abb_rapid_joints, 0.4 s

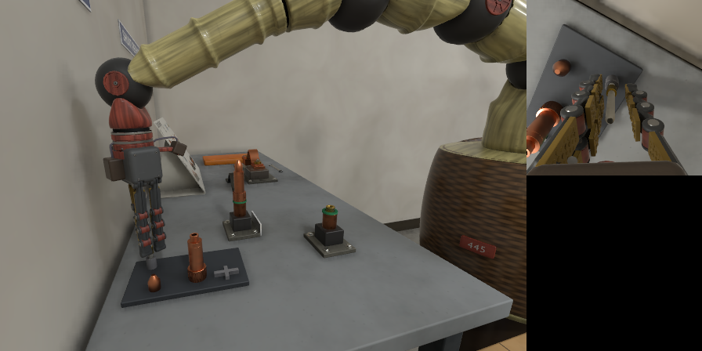R joints 23 68 8 40 0 64 -37, 797 -317 69, -1 1 -100, 25 -97 -1, 26. Torso joints 328. Base. Camera 843 177 311, -51 -82 -26, -85 53 -1
MoveAbsJ [22.6,67.9,8.1,40.1,0.2,64.0,-37.2], vmax, fine, tool0;
g_MoveTo 25.7;
Set_torso [328.1];
Set_base [0.0,0.0,0.0];

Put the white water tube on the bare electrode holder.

MoveAbsJ [22.6,68.2,8.4,40.2,0.2,63.1,-37.2], vmax, fine, tool0;
